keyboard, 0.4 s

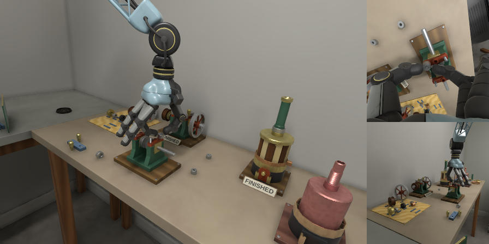R -49 276 594, 0 100 0, -87 0 -49, 18, tips 0 -22 158, 30 117 163, 0 19 161, -30 116 164. Base. Camera 1253, 3 36 93, 100 -9 0

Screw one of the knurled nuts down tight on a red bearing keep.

> d2 r1 s1 q36 z4 thumb 0 -2 0 index 0 3 -2 middle 0 1 -1 ring 0 4 -3
